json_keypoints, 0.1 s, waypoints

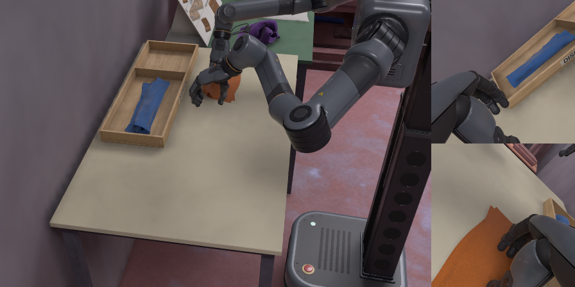R 562 -222 22, 4 2 -100, -3 100 2, 46, tips 17 15 123, 26 78 124, 6 78 124, -15 78 121. L 521 148 183, 3 1 -100, -100 -1 -3, 45, tips 17 -16 124, 26 -78 125, 6 -78 125, -15 -78 121. Base. Camera 227 1426 1120, 16 -75 -65, -98 -21 0
{"right": {"points": [556.8, -224.6, 141.6, 563.2, -255.1, 21.1, 561.2, -189.2, 22.3], "thumb": [16.9, 15.3, 123.5], "index": [26.4, 77.7, 124.5], "middle": [5.6, 77.9, 124.3], "ring": [-15.4, 78.1, 121.2]}, "left": {"points": [517.1, 146.8, 302.6, 488.2, 147.7, 181.7, 553.6, 148.2, 183.7], "thumb": [16.8, -15.7, 123.9], "index": [26.3, -77.5, 124.8], "middle": [5.6, -77.6, 124.8], "ring": [-15.4, -78.2, 121.2]}, "base": [0.0, 0.0, 0.000]}

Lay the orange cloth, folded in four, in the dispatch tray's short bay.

{"right": {"points": [555.8, -224.3, 132.1, 562.1, -254.9, 11.8, 561.2, -189.8, 12.8], "thumb": [16.9, 15.9, 123.3], "index": [26.3, 77.7, 124.4], "middle": [5.6, 77.7, 124.3], "ring": [-15.4, 78.1, 121.1]}, "left": {"points": [516.5, 146.5, 303.0, 488.0, 147.3, 182.0, 552.8, 147.8, 184.1], "thumb": [16.9, -16.0, 123.8], "index": [26.4, -77.6, 124.8], "middle": [5.6, -77.4, 124.8], "ring": [-15.5, -78.3, 121.2]}}
